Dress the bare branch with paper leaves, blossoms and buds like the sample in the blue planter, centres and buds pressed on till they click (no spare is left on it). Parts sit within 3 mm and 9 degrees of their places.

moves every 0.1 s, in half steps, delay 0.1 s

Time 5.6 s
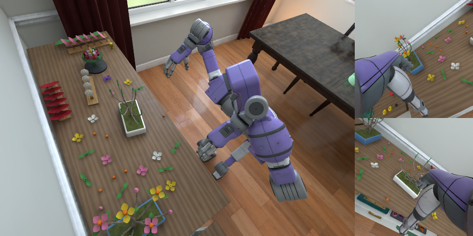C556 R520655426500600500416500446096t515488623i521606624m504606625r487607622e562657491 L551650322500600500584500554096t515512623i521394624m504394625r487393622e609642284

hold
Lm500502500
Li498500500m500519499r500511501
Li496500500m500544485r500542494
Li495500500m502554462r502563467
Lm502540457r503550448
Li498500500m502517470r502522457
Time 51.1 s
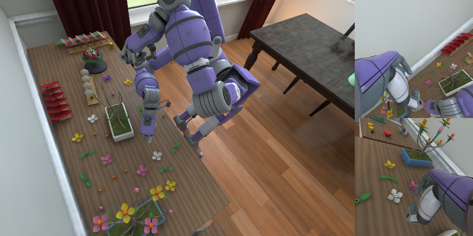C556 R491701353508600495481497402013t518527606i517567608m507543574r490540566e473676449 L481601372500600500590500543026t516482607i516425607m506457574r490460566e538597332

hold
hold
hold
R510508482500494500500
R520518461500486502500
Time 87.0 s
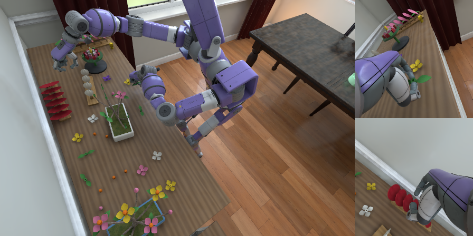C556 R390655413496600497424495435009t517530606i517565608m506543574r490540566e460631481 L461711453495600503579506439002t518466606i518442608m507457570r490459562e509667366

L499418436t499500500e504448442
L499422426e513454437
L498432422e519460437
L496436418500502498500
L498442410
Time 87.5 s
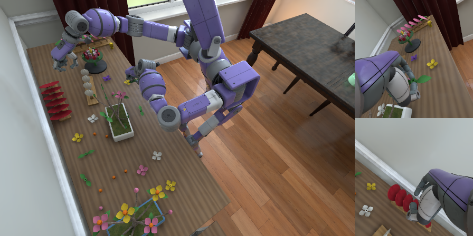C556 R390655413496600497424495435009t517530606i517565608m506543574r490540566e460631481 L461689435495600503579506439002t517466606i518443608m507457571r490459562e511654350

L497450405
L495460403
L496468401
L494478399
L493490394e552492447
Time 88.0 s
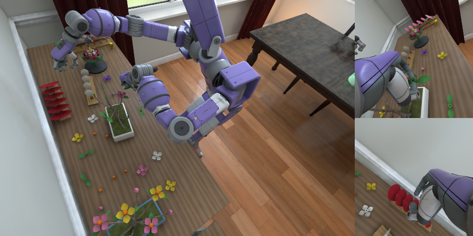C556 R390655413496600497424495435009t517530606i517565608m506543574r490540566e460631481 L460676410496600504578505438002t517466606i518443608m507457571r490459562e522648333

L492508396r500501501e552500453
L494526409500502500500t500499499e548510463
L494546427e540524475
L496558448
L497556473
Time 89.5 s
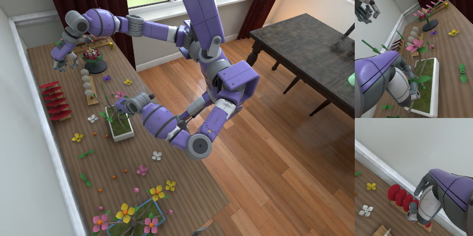C556 R390655413496600497424495435009t517530606i517565608m506543574r490540566e460631481 L458689380495600503583506444002t517466606i518443608m507457571r490460563e538655321

L500514498
hold
L500504500
hold
hold
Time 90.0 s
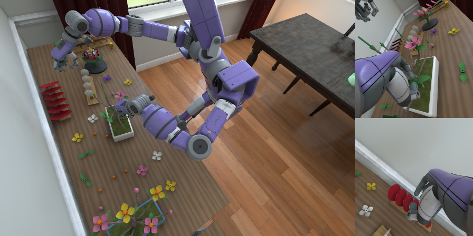C556 R390655413496600497424495435009t517530606i517565608m506543574r490540566e460631481 L458692380495600503583506444002t517466606i518443608m507457571r490460563e539656321

Lt501499500
L502500502i501502499r500499499
L502502502m500500499
L502506500t500498500
L500512500500502498500i500502499r500500499
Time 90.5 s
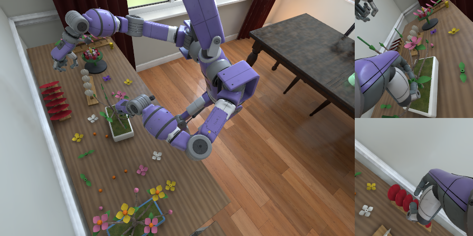C556 R390655413496600497424495435009t517530606i517565608m506543574r490540566e460631481 L458692380495600503583506444001t518466606i519443608m507457570r490459562e539656321

L500516500m500500499
L500518500500500500500
L500518500
L500516500
L500514500
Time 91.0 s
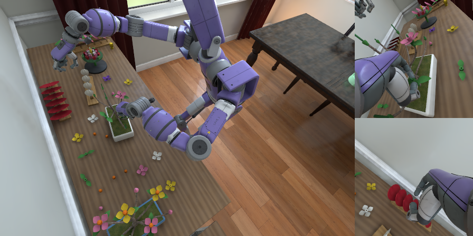C556 R390655413496600497424495435009t517530606i517565608m506543574r490540566e460631481 L458696380496600503583505444001t518465606i519443608m507457569r490459562e539658321

L500508500
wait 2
Lt500499500i500501500
Lt500501500i500501500
Li500499500
Lt500502500i500498500
Lt500503500i500497500
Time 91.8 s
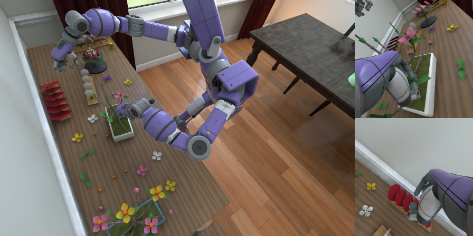C556 R390655413496600497424495435009t517530606i517565608m506543574r490540566e460631481 L458698380495600503583505444002t518466606i519442608m507457569r490459562e539659321

Lt500503500i500497500
Lt500503500i499495500m500500502r500500502
Lm500500503r500501503
Lm500500504r500501503
Lr500500502
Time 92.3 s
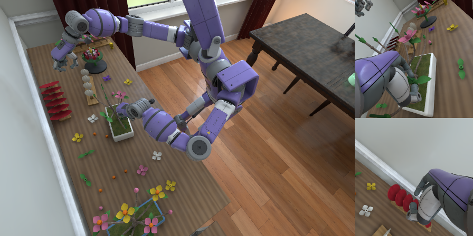C556 R390655413496600497424495435009t517530606i517565608m506543574r490540566e460631481 L458698380495600503583505444009t518470606i518436608m507457572r490460564e539659321

hold
Lr500500501
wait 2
L500476500t499505500i499495499
L502452498t499509501i499489500e495468493
L509444494498496500500t499510502i499490500m500500501e502466488
L520452484498490498500t499507500
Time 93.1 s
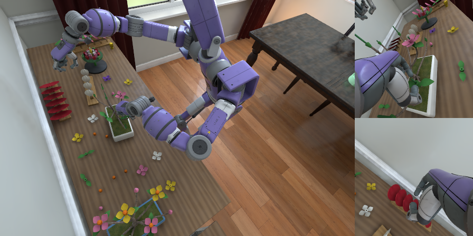C556 R390655413496600497424495435009t517530606i517565608m506543574r490540566e460631481 L458692380495600503583506444017t517475607i517431608m507457574r490460566e539656320

L538466465500486498500
L555486450500486498500t500501499
L566506438500486498500
L569520430498484498500
L568532426498484498500
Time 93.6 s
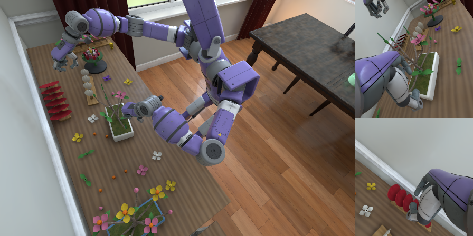C556 R390655413496600497424495435009t517530606i517565608m506543574r490540566e460631481 L469686370496600502589504454026t516482607i516425608m507457574r490460566e551652313

L565540430500486498500e599492477
L563548429500486498500
L559550432500486498500
L556556434498484498500
L554562435498484500500
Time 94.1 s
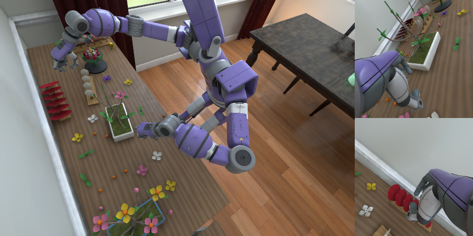C556 R390655413496600497424495435009t517530606i517565608m506543574r490540566e460632481 L487697351497600501594503467026t516482607i516425608m507457574r490460566e578651308

L546570442500484500500
L537572450500484498500
L526566464498484498500
L512548482498488500500
L505526495500494500500
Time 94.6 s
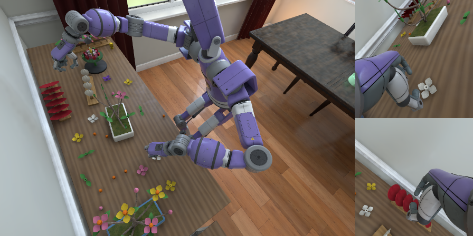C556 R390655413496600497424495435009t517530606i517565608m506543574r490540566e460632481 L499715336498600500598502482026t516482607i516425608m507457574r490460566e592650309

L502510500
hold
hold
L498514512
L496530522
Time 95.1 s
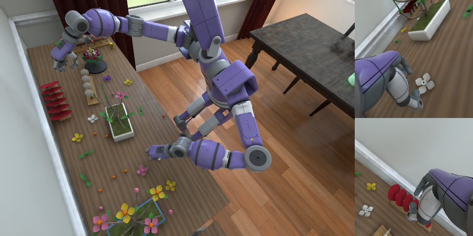C556 R390655413496600497424495435009t517530606i517565608m506543574r490540566e460632481 L499719336498600500599502484026t516482607i516425608m507457574r490460566e593651309

L498536518
L500534508
L501530504
L500520502
L500512500
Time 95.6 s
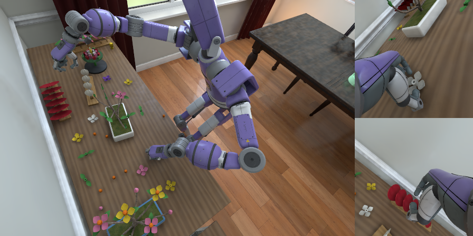C556 R390655413496600497424495435009t517530606i517565608m506543574r490540566e460632481 L499727339498600500599502484026t516482607i516425608m507457574r490460566e590655310

hold
hold
Lt500497500i500503500
Lt500495500i500505500
Li500505500
Li501505500
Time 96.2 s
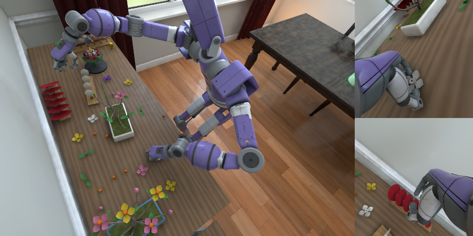C556 R390655413496600497424495435009t517530606i517565608m506543574r490540566e460632481 L499728339498600500599502484023t516479607i517428608m507457574r490460566e590656310

Lt500501499i500502499m500500499
Lm500500497r500500498
Lt500499499i500503499r500500497
Lt500497500i500502500m500500497
Lm500500498r500499498
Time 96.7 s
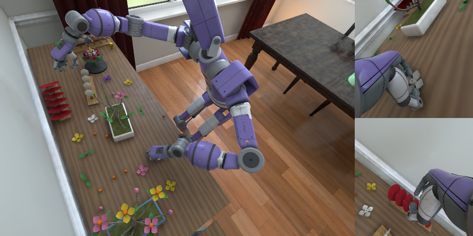C556 R390655413496600497424495435009t517530606i517565608m506543574r490540566e460632481 L499728339498600500599502484021t516479606i517430607m507457572r490460564e590656310

Lm500500498
hold
L500498500500498500500r500500499
L498476502500494500500
L494450507500488500500e499480496
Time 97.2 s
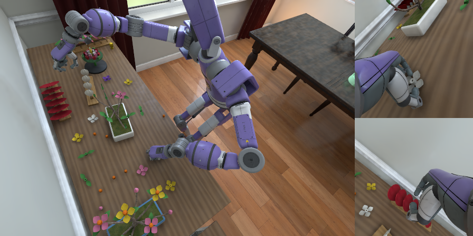C556 R390655413496600497424495435009t517530606i517565608m506543574r490540566e460632481 L499728339498600500599502485020t516478607i517430608m507457569r490459562e590656310

L487428526500480500500t500498499i500503499
L479418543500474498500
L468420555500472498500
L459426561500472500500
L452432568500472500500
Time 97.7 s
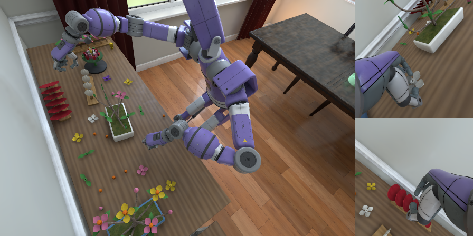C556 R390655413496600497424495435009t517530606i517565608m506543574r490540566e460631481 L493708349498600500600502507019t517477606i517430608m507457569r490459561e584655309

L449438569500474500500
L443442570498476500500e370514529
L437446567498476500500e365504540
L432454564500476500500e371500553
L428460563500478500500e379496561
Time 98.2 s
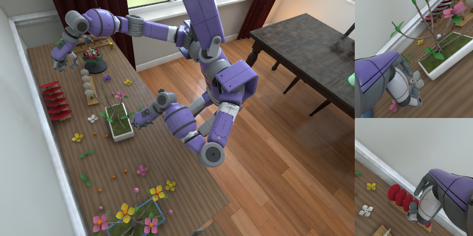C556 R390655413496600497424495435009t517530606i517565608m506543574r490540566e460631481 L478692367498600500595502530019t517477606i517430608m507457569r490459561e552660315

L425468558500480500500e393490566
L429482549500480500500e414490564
L445498532498484500500
L464510517498490502500
L482510507500496502500
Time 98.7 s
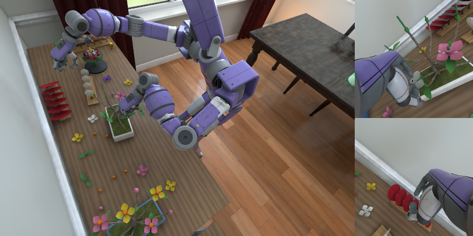C556 R390655413496600497424495435009t517530606i517565608m506543574r490540566e460631481 L460686380499600499588501547019t517477606i517430608m507457569r490459561e526658331

hold
hold
L500504498511498504500
L502506498519498508500
L502506498513500505500
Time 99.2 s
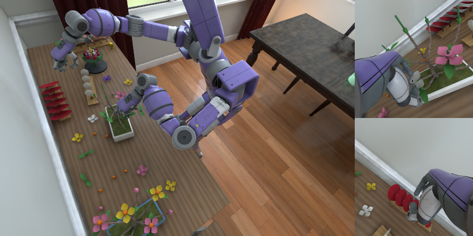C556 R390655413496600497424495435009t517530606i517565608m506543574r490540566e460631481 L459688380497600504587501549019t517477606i517430608m507457569r490459561e526660333

L500506498
L500512500
L500514500
L500510500
hold
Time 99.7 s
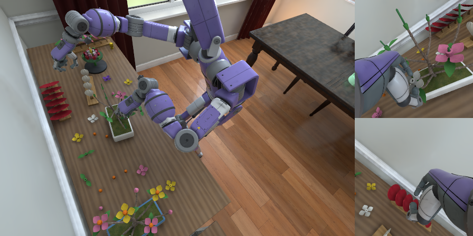C556 R390655413496600497424495435009t517530606i517565608m506543574r490540566e460631481 L459690380495600508588500548019t517477606i517430608m507457569r490459561e528662331

hold
hold
L500504500
L502506500500502500500
L502512500
L500514500
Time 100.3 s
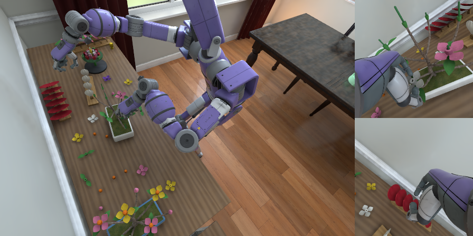C556 R390655413496600497424495435009t517530606i517565608m506543574r490540566e460631481 L459691381495600508588500548019t517477606i517430608m507457569r490459561e529663331

L500514500
L500512500t500499500i501504499
L500508500t500501500i500502499m500500501r500500501
Lt500503500i500498499m500500503r500501503
Lt499504500i499495499m500500505r500501504
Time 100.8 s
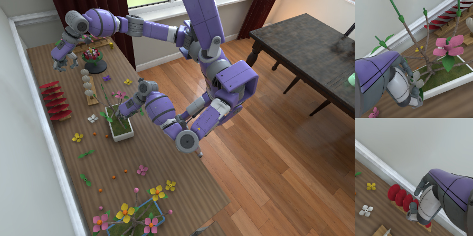C556 R390655413496600497424495435009t517530606i517565608m506543574r490540566e460631481 L459694381495600508588500548020t517478606i517430608m507457570r490459562e530665331

Li499494500
Lr500500502
Li500499500
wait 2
L500476500500502500500
L503452496500506500500
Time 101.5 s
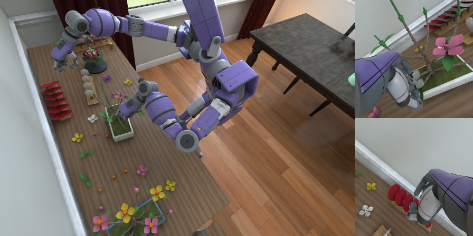C556 R390655413496600497424495435009t517530606i517565608m506543574r490540566e460631481 L459694381495600508588500548026t516481607i516424607m507457574r490460566e530665331

L509440484498512500500e506464479
L517444467498518500500e524462464
L526452442498524500500
L534468421496528499500
L536486411496528499500
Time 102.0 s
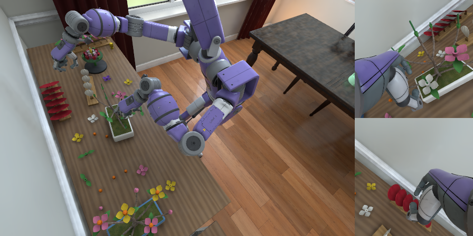C556 R390655413497600497424495435009t517530606i517565608m506543574r490540566e460632481 L463681373497600507594501535026t516481607i516424607m507457574r490460566e535657324

L537502410496528499500
L536516405498528500500
L533526409498526500500e597492467
L531538408498526500500e589488475
L528546414498526500500
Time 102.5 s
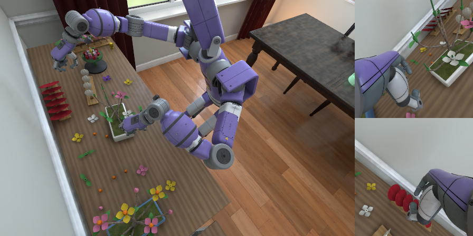C556 R390655413496600497424495435009t517530606i517565608m506543574r490540566e460631481 L472682348498600505599501510026t516481607i516424607m507457574r490460566e560655311

L525556417498526500500
L522562421496526501500
L519572428496528501500
L517576438498528502500
L514582450498526502500
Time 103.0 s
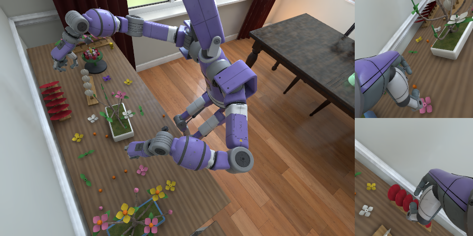C556 R390655413496600497424495435009t517530606i517565608m506543574r490540566e460631481 L479698327499600503599501485026t516481607i516424607m507457574r490460566e576655309

L510584461496526501500
L504572478496522501500
L502552490498516502500
L501528496
hold
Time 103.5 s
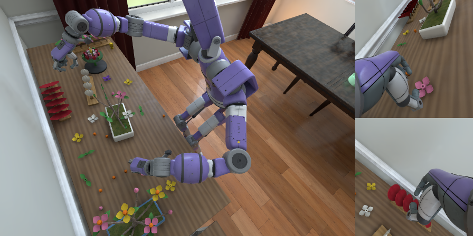C556 R390655413496600497424495435009t517530606i517565608m506543574r490540566e460631481 L481717318498600501593502464026t516481607i516424607m507457574r490460566e577661311

hold
L501514506
L500530508
L500536508
L501534504
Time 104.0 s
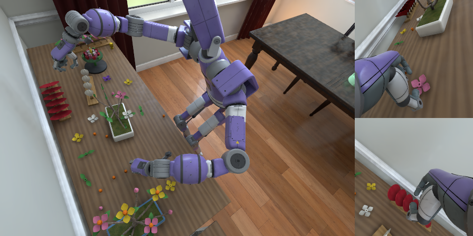C556 R390655413496600497424495435009t517530606i517565608m506543574r490540566e460631481 L481722318498600501593502464026t516481607i516424607m507457574r490460566e576663311

L502528502
L500522500
L500512500
hold
hold
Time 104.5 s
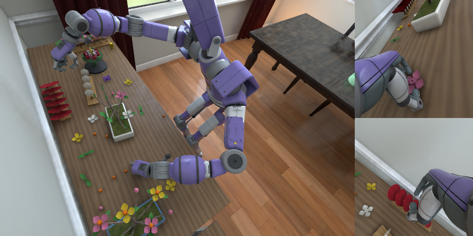C556 R390655413496600497424495435009t517530606i517565608m506543574r490540566e460631481 L481728319498600501593502464026t516481607i516424607m507457574r490460566e576666312

Lt501497500i500503500
Lt501495500i500505500
hold
Li500505500
Lt499502500i500501500m500500499
Lt499501499i500501499m500500497r500500498
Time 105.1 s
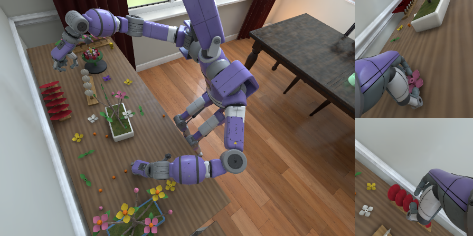C556 R390655413496600497424495435009t517530606i517565608m506543574r490540566e460631481 L481728319498600501593502464021t517478607i517429608m507457574r490460566e576666312

Lt500499499i500502499r500500497
Lm500500497
Lt501498500m500500498r500499498
Lm500500498r500499498
hold
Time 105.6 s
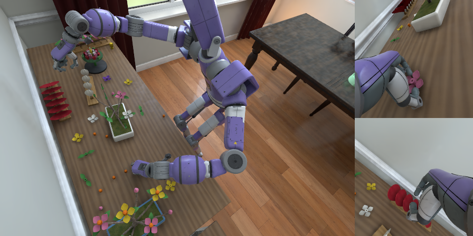C556 R390655413496600497424495435009t517530606i517565608m506543574r490540566e460631481 L481728319498600501593502464021t517478606i517429607m507457571r490460563e576666312

L500496500
L498472502500496500500e499484494
L495444503500492500500e504470489
L487418514500486500500
L476402526500480500500
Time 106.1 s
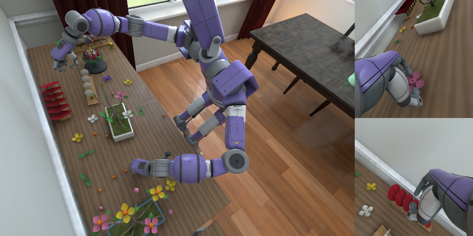C556 R390655413496600497424495435009t517530606i517565608m506543574r490540566e460631481 L481722319498600501594502466020t517478606i517430607m507457569r490459562e577662311

L466398536500480500500
L459400543500482500500
L454408548500482498500
L451412551500484498500
L448416555500486500500
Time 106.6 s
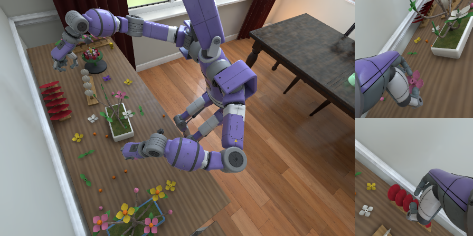C556 R390655413496600497424495435009t517530606i517565608m506543574r490540566e460631481 L472696329498600500599502483020t517478606i517430607m507457569r490459562e569657310

L445418558500488500500e422476515
L441422561500488500500e414470521
L439428561500488500500
L438434563500490500500
L435438566500490502500
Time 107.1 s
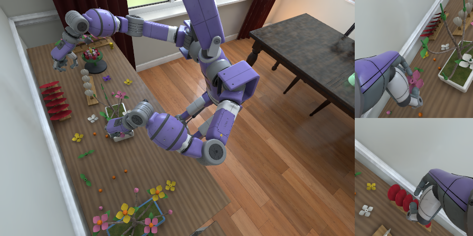C556 R390655413496600497424495435009t517530606i517565608m506543574r490540566e460631481 L456674345499600500600501496020t517478606i517430607m507457569r490459562e547650315

L434450566500488502500
L439466559500490500500
L457490542500492500500
L474510527500494502500
L489512512
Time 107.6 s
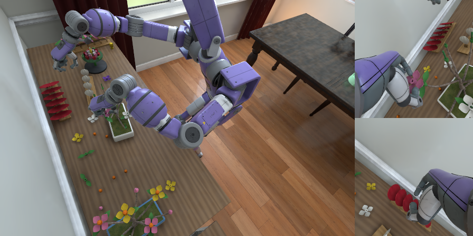C556 R390655413496600497424495435009t517530606i517565608m506543574r490540566e460631481 L441663361499600500600501505020t517478606i517430607m507457569r490459562e526644328

hold
L500500500
hold
L500502498
L500506500501500496500
L500510500502502492500
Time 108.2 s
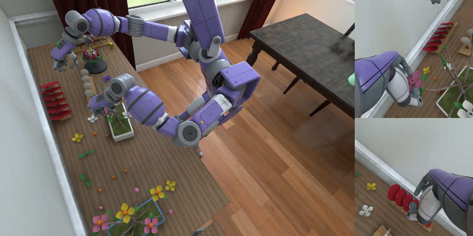C556 R390655413496600497424495435009t517530606i517565608m506543574r490540566e460631481 L439665362498600500600502506020t517478606i517430607m507457569r490459562e525645329

L500514502
L500514500
L500510500
Le503496496
hold
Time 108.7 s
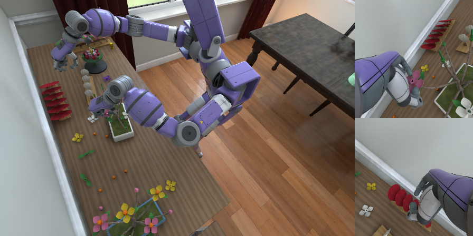C556 R390655413496600497424495435009t517530606i517565608m506543574r490540566e460631481 L439668362501600501600499505020t517478606i517430607m507457569r490459562e525646329

hold
L500502500
L500506500
L500510500
L500514500
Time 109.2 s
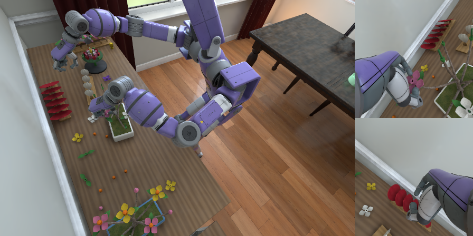C556 R390655413496600497424495435009t517530606i517565608m506543574r490540566e460632481 L439669362501600501600499505020t517478606i517430607m507457569r490459562e525645329

L500514500
L500512500
L500506500i500501500
Lt500501500i500499500
Lt500502500i500498500
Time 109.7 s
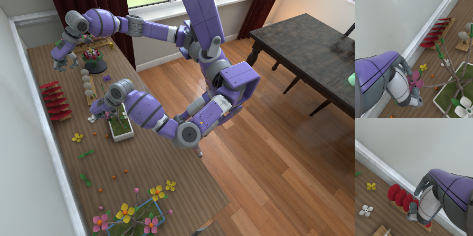C556 R390655413496600497424495435009t517530606i517565608m506543574r490540566e460632481 L439672362501600501600499505020t517478606i517430607m507457569r490459562e526647329

Lt500503500i500498500
Lt499503500i499496500m500500501r500500501
Lm500500503r500501503
Lm500500504r500501503
Li500499500r500500503
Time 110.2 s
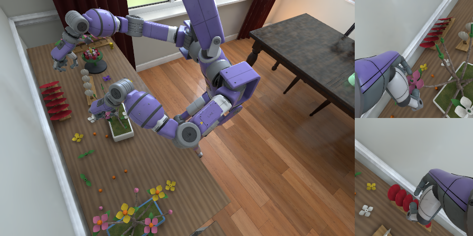C556 R390655413496600497424495435009t517530606i517565608m506543574r490540566e460632481 L439672362501600501600499505026t516481606i516425607m507457571r490459563e526647329

Lr500500502
hold
Lm500500501
hold
L500498500
L500484500
L501468496500498500500
L510466482500490500500
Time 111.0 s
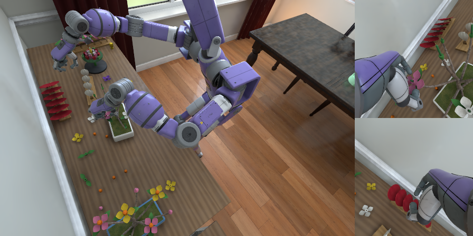C556 R390655413496600497424495435009t517530606i517565608m506543574r490540566e460632481 L439670362501600501600499505026t516482606i516425607m507457574r490460566e525646329

L520478463500484500500
L529494437500476500500
L539508416500470500500
L543518411500468500500e555506460
L541524417500468498500
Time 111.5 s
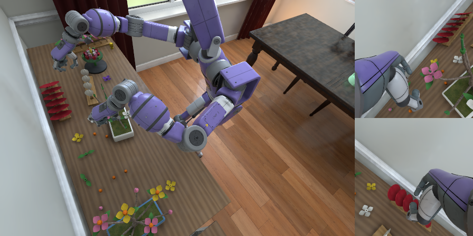C556 R390655413496600497424495435009t517530606i517565608m506543574r490540566e460632481 L446666349501600501597499523026t516482606i516425607m507457574r490460566e532645323

L534524431500472498500
L524520450500480500500
L511510474500490500500
hold
L500500500
